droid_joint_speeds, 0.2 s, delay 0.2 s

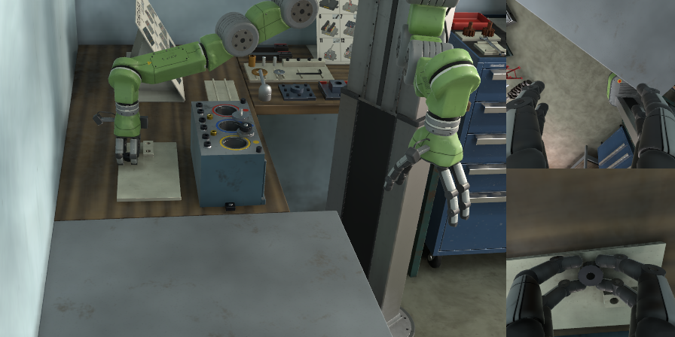R joints 23 5 50 26 152 95 -101, 513 -374 9, 0 0 -100, -65 -76 -1, 16, tips 18 -17 131, 18 14 131, -18 14 131, -18 -14 131. L joints 40 -8 95 28 65 -154 115, 417 480 292, 0 0 -100, 0 -100 0, 126, tips 18 74 147, 18 -74 147, -18 -74 147, -18 74 147. Torso joints 841. Base. Camera 1465 1076 1017, -60 -61 -51, -74 67 6

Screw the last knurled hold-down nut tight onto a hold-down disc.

[0.00, 0.00, 0.00, 0.00, 0.00, 0.00, 0.00, 1.00, 0.000, 0.001, 0.001, 0.000, -0.014, 0.002, 0.000, 0.014, 0.000, 0.000, 0.013, 0.003, 0.00, 0.00, 0.00, 0.00, 0.00, 0.00, 0.00, 0.00, 0.000, 0.000, 0.000, 0.000, 0.000, 0.000, 0.000, 0.000, 0.000, 0.000, 0.000, 0.000, 0.000, 0.000, 0.000, 0.00]
